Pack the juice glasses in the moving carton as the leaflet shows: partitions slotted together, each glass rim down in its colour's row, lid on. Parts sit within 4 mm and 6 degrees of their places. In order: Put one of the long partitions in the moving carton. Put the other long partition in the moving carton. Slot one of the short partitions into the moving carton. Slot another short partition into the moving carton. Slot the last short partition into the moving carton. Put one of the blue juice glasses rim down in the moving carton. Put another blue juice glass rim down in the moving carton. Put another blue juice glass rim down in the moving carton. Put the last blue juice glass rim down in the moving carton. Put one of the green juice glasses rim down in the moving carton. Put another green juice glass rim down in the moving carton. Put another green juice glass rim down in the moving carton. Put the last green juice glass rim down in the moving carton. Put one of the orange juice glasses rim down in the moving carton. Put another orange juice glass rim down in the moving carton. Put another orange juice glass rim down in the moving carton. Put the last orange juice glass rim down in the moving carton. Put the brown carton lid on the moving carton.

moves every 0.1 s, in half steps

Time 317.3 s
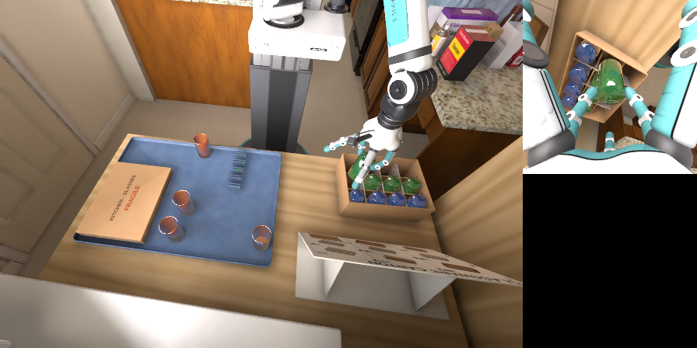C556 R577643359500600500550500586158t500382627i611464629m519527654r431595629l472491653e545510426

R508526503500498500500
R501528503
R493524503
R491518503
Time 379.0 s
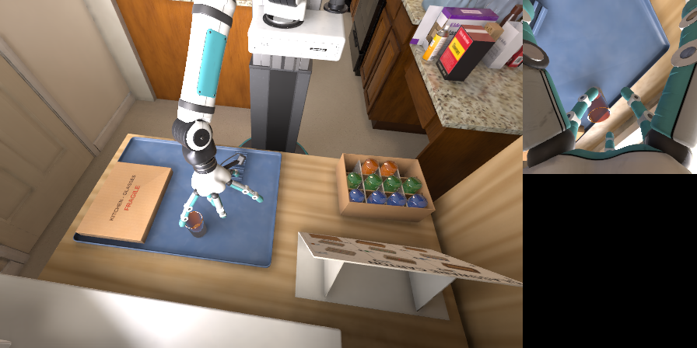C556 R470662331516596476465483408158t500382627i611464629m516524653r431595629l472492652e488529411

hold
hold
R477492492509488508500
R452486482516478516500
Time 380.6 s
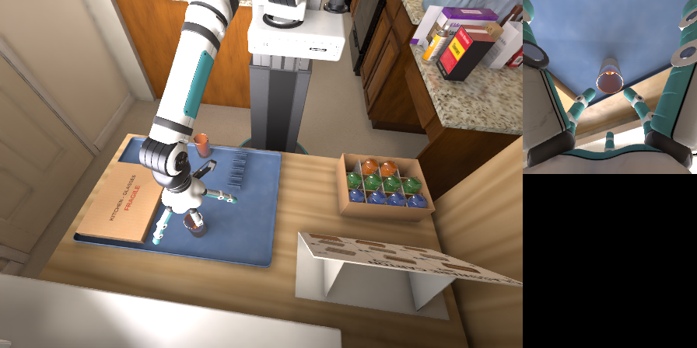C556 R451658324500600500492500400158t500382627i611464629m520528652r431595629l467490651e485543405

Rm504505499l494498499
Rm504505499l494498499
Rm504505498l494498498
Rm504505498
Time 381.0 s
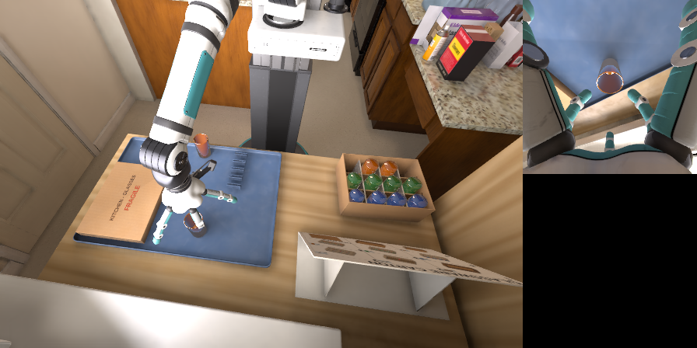C556 R451658324500600500492500400158t500382627i611464629m524533650r431595629l460487649e485543405

Rm503504498l498499498
Rm500501498l501500498
Rm499499498
hold
hold
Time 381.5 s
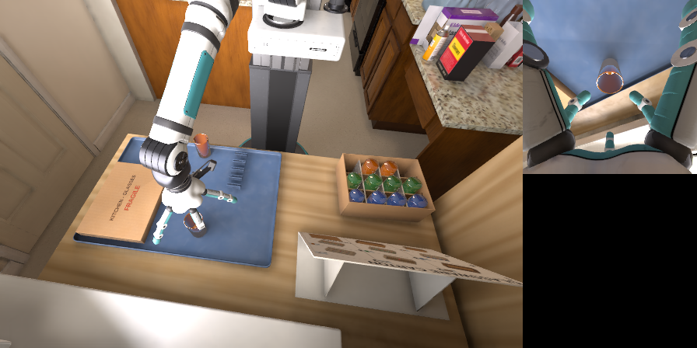C556 R451658324500600500492500400158t500382627i611464629m525535647r431595629l460487647e485543405

R499520502
R499540502
R499546502
R500536500
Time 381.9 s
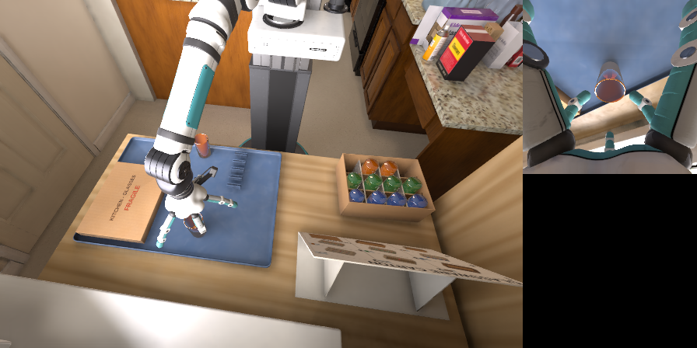C556 R451666324500600500492500400158t500382627i611464629m525535647r431595629l460487647e485548404

R501520503
R501506503
hold
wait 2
Rm498496501l504502501
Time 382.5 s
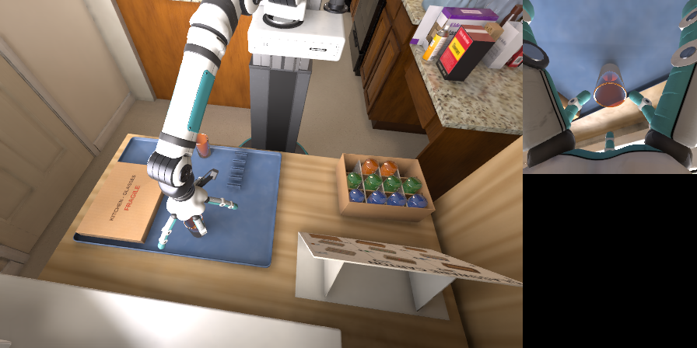C556 R451668324500600500492500400158t500382627i611464629m525535647r431595629l460487647e485550403

hold
Rm498496501l504501501
Rm497497501l504501501
Rm497497501l504501501
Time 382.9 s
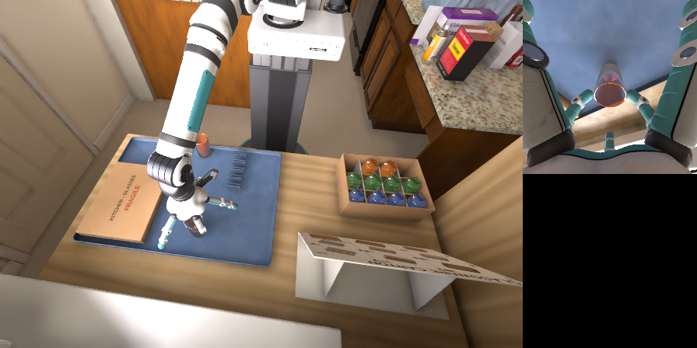C556 R451668324500600500492500400158t500382627i611464629m522530648r431595629l465488648e485550403

Rm497497501l504501501
Rm498496501l504501501
Rm498496501l504502501
hold
Rm497497501l504502501
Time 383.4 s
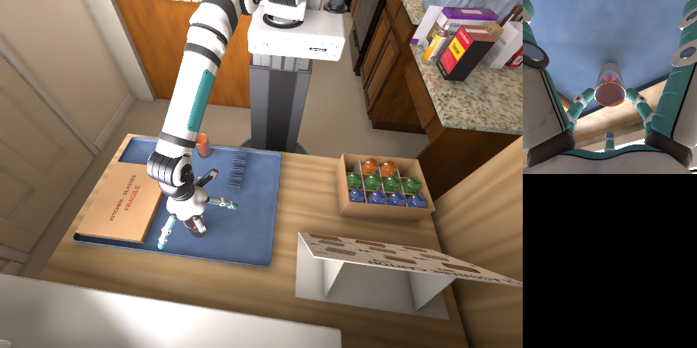C556 R451667324500600500492500400158t500382627i611464629m522528651r431595629l467489650e485550403

Rm496497501l504503501
Rm496498501
R501496503m495498501l504504501
R503478502
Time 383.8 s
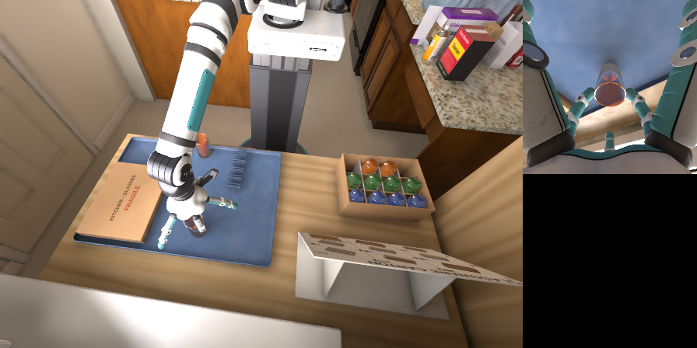C556 R451667324500600500492500400158t500382627i611464629m521530653r431595629l467490653e485550403

R509460504497500498500
R538462511489500488500
R566478520481500478500
R575492522478500475500
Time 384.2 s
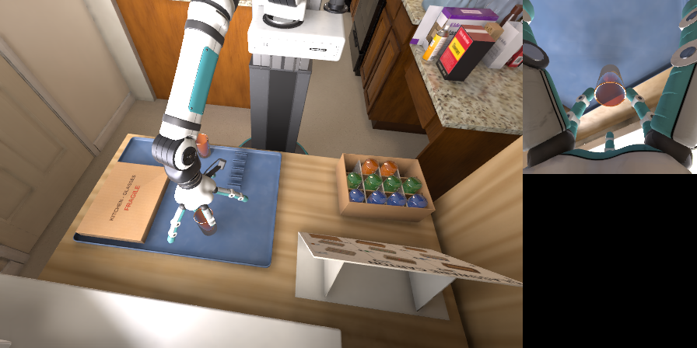C556 R461661326511599491492491401158t500382627i611464629m520530654r431595629l467490653e486539407

R567498519481500478500
R551502513485500483500
R535502509489500488500
R519500508
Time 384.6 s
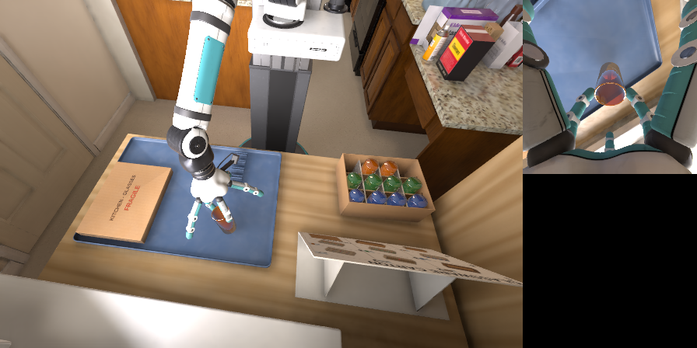C556 R472662328521596481490483402158t500382627i611464629m520530654r431595629l467490653e487533409

hold
hold
R499496502498498499500
hold
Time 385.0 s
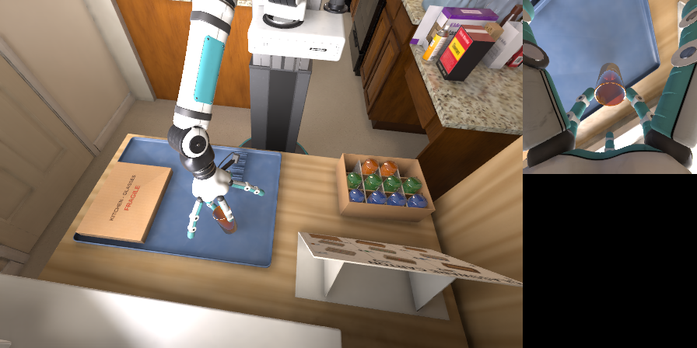C556 R472662328522596481491482402158t500382627i611464629m520530654r431595629l467490653e487532409

hold
R501510503
R502522504
R506522506
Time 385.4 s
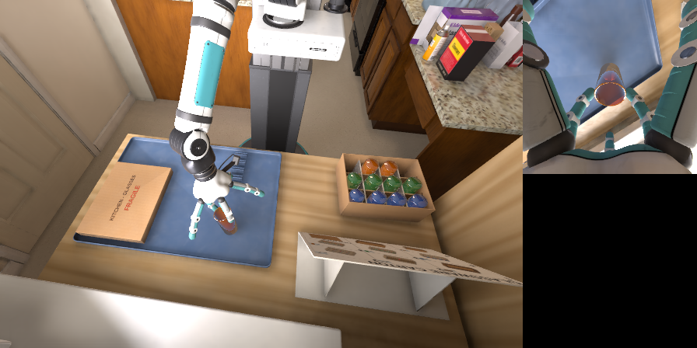C556 R472665329522596481491482402158t500382627i611464629m520530654r431595629l467490653e487534409

R506514509
R512506518
R519502525
R526502532
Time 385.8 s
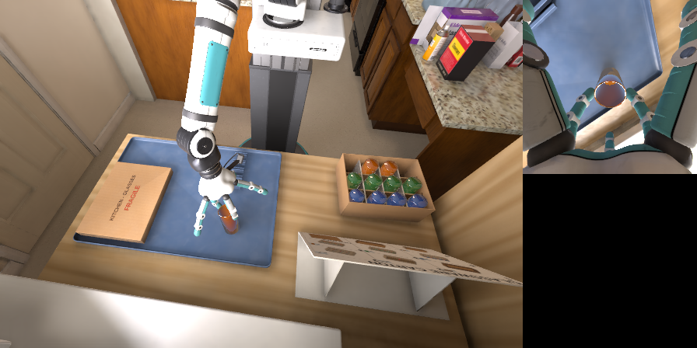C556 R475666332522596480491482402158t500382627i611464629m520530654r431595629l467491653e488533409

R532504538
R534508542503500502500
R535514541506500506500
R533518537507500507500
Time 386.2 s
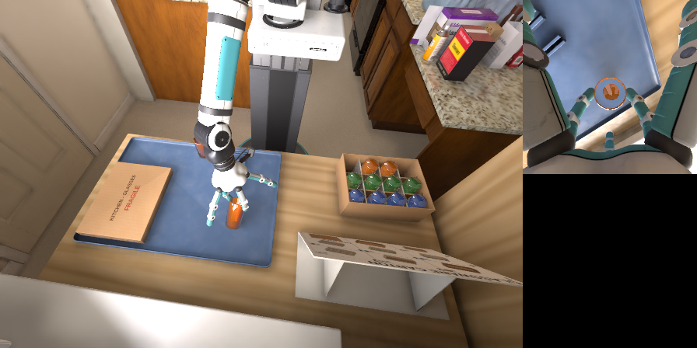C556 R483669341519597483491484402158t500382627i611464629m520530654r431595629l467491653e491528410

R528524531509500508500
R522526525509500508500
R519528522507500507500
R512528518500500500500
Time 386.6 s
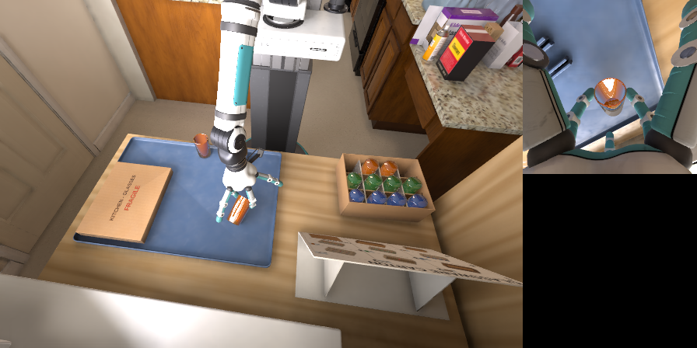C556 R488676346514598488492489401158t500382627i611464629m520529654r431595629l467491653e495529408

R509526516494500494500
R505520513
R505516511
R504510505
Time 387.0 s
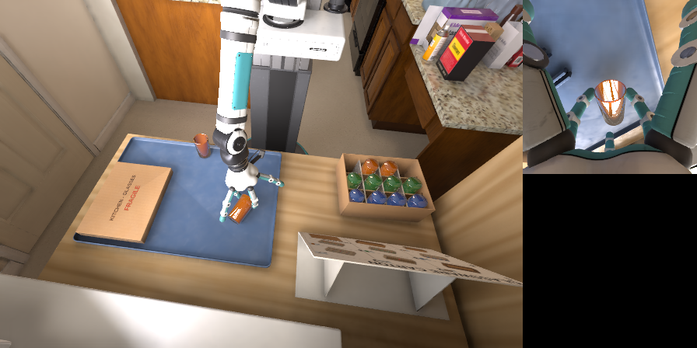C556 R489680348517598486492487401158t500382627i611464629m520529654r431595629l467491653e494531407

R502506504
hold
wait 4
R498500503
hold
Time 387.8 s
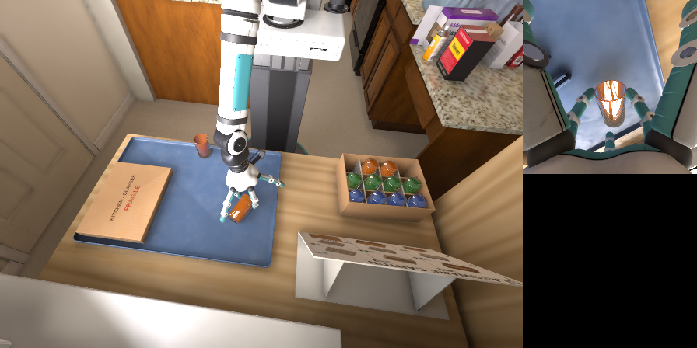C556 R489681348517598486492487401158t500382627i611464629m520529654r431595629l467491653e494532407

hold
R499498502
hold
Rm504503499l496498499
hold
Rm504502499l496497499
Rm503503499l496498499
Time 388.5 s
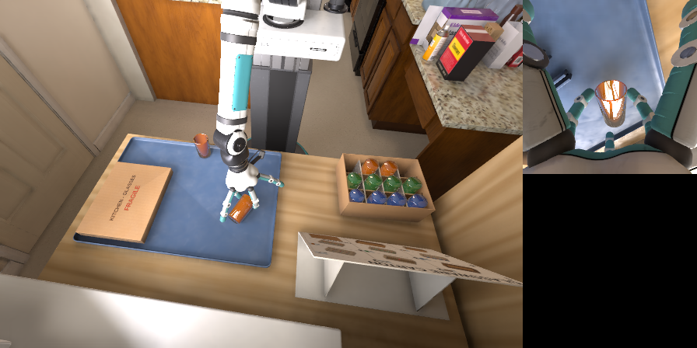C556 R489681348517598486492487401158t500382627i611464629m524532653r431595629l464489652e494532407

R499498502498500499500m502504499l496498499
Rm502504499l496498499
Rm502504499l496498499
Rm502504499l496498499
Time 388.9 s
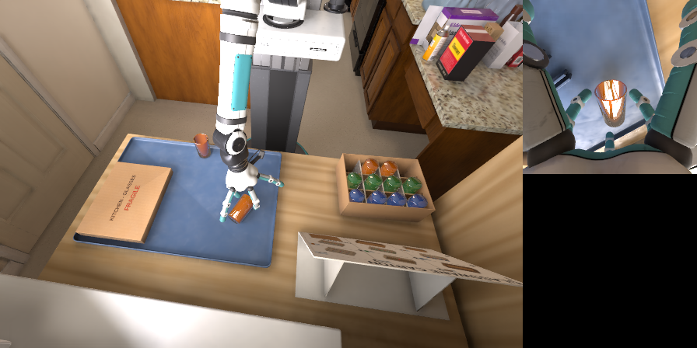C556 R489681348517597485492486401158t500382627i611464629m526535651r431595629l460487651e494532407

Rm502503499l496499499
Rm501501499l498499499
Rm500500499l499500499
Rm499499499l501500499
Rm499498499l501501499
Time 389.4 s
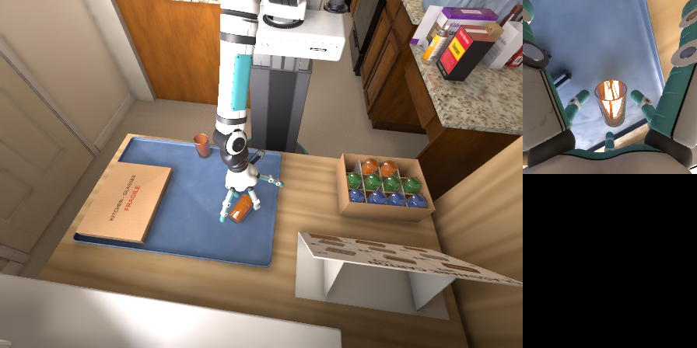C556 R489681348517597485492486401158t500382627i611464629m527537650r431595629l458486649e494532407

R498498499m499498499l502501499
R488500482500496500500m499498499l502501499
R474502463500492500500m499498499l502500499
R463506451500490500500m498498499l502500499
